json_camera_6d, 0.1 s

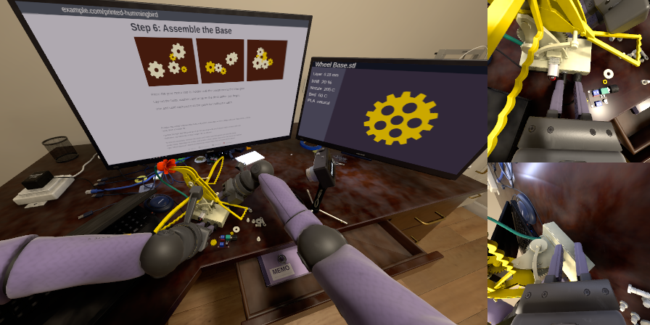R -79 125 518, -72 56 40, 68 47 56, 18. L -102 176 437, 16 17 97, 95 24 -20, 16. Head -15 34. Camera 423, 0 -83 -56
{"right": {"position": [-0.079, 0.125, 0.518], "rotation": [-0.121, -0.679, 0.724, 0.680, 0.474, 0.559], "gripper": 0.018}, "left": {"position": [-0.102, 0.176, 0.437], "rotation": [0.265, -0.957, 0.121, 0.951, 0.238, -0.199], "gripper": 0.016}, "head": [-0.261, 0.595]}

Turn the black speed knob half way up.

{"right": {"position": [-0.079, 0.128, 0.520], "rotation": [-0.122, -0.679, 0.724, 0.688, 0.468, 0.554], "gripper": 0.017}, "left": {"position": [-0.094, 0.176, 0.437], "rotation": [0.207, -0.974, 0.095, 0.954, 0.180, -0.238], "gripper": 0.016}, "head": [-0.261, 0.595]}
